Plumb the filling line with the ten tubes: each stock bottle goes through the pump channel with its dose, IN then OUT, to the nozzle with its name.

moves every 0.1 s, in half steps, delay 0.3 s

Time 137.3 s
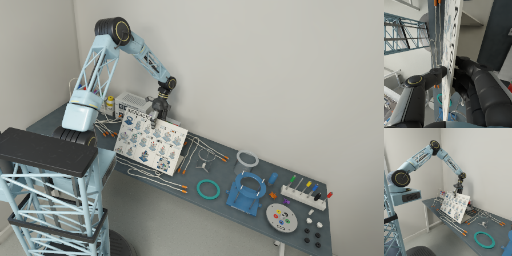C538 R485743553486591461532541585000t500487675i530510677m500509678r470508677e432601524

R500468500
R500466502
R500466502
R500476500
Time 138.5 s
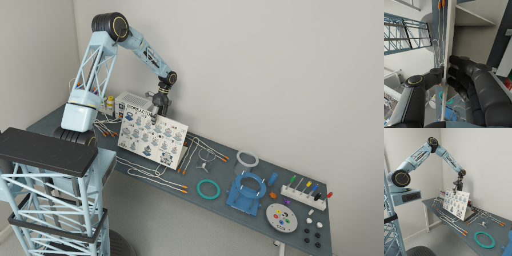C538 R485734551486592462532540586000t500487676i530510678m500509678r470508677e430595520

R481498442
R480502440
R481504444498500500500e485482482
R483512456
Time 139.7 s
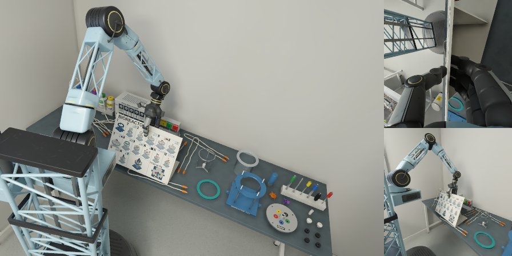C538 R477740531486591462532541586000t500487675i530508677m500509678r470509678e427588513

hold
hold
hold
R502504498t500508496i500498499m500496498r500495497
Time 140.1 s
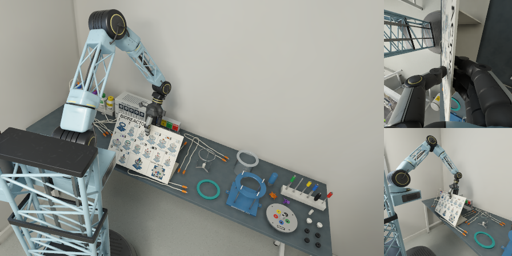C538 R479742535486591461532541585000t500487675i530508677m500508678r470509678e429592517

R504502497t500502499i500499500m500499500r500498500
Rt500499500i500501500m500501500r500501500
R502502500
Ri500501500m500501500r500501500
Rt500499500i500501500m500501500r500501500
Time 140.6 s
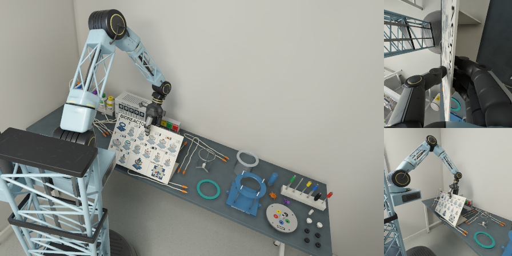C538 R479742535486591462532541586000t500486675i530508677m500508678r470509677e429592517

Rt500498500i500503500m500503500r500503500
Rt500492502i500512503m500509502r500512503
Rt500472508i500540508m500530507r500539507
Rt500449507i500571502m500556506r500571502
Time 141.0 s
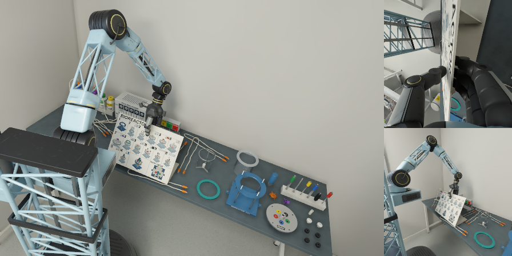C538 R479742535486591462532541585001t500485676i530509677m500510678r470510678e429592517

Rt500432499i500589486m500567499r500589485
Ri500572477m500553493r500572477
hold
Rt500484494i500518488r500518488
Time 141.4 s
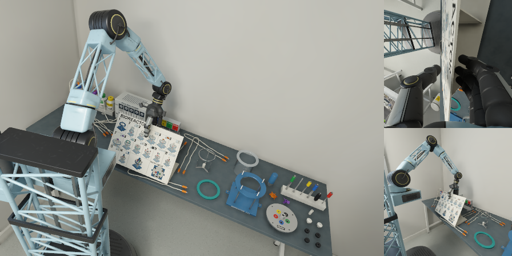C538 R479743535486591462532541585033t500471680i530533684m500527683r470533684e429592517

Ri500512491r500511492
R500498500t500496498i500509493m500501500r500509493
R503486506t500501499m500496500
R507468515t500506500m500492500
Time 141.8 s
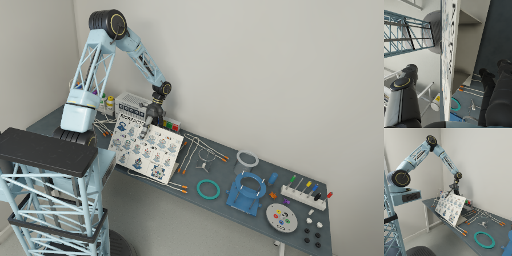C538 R479742535486591462532541585152t500412678i530616664m500589679r470616664e429592517

R510450527t500509500m500490500
R512436535t500511499m500490499
R499432545502502498500t500509499m500490499
R481436556505504495500t500508499m500489499
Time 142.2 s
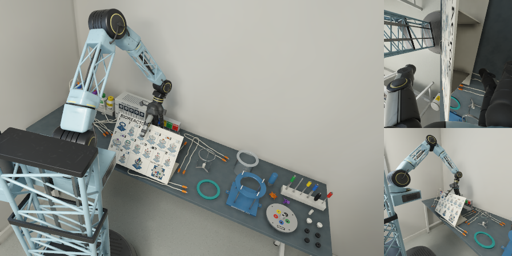C538 R479739536486591462532541585151t500411676i530624657m500585679r470624657e428590515

R449460559509510490500t500506500m500489500e455480483
R422488555514514488500t500507500m500489500e441480483
R405506554516516487500t500507500m500489500
R401508553516516487500t500508500m500489500
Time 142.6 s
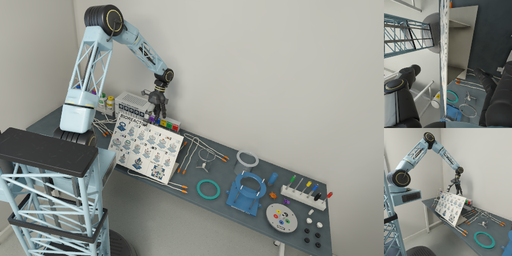C538 R479726546487592464534538586126t500423676i530625657m500572678r470625657e425586511

R403508554516518489500t500508499m500489500
R403510554518518489500t500509500m500488501
R403512552518516489500t500509500m500488496
R405516550518516489500t500509500m500488491e435500488
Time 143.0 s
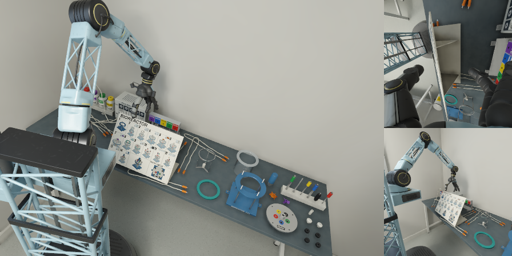C538 R461725558492597475547525585105t500430676i530625657m500559678r470625657e413582507

R416538546517516491500t500509500m500489486e442514503
R429568540513514494500t500509500m500490486e453530524
R443588534512510496500t500509500m500490491e464542538
R448594531512508496500t500510495m500490495
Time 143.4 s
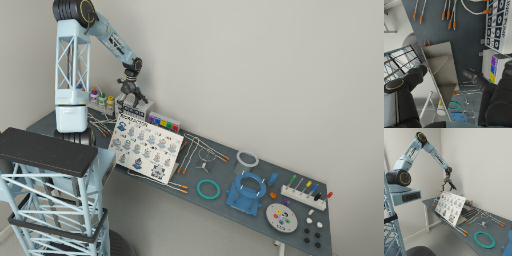C538 R440728570498599488559510580081t500440676i530625657m500544674r470625657e399581504

R448594527512510496500t500511490m500490498
R448594527512510496500t500511485m500490499
R454598528512508496500t500511486m500490500
R463600524510506496500t500510490m500495500
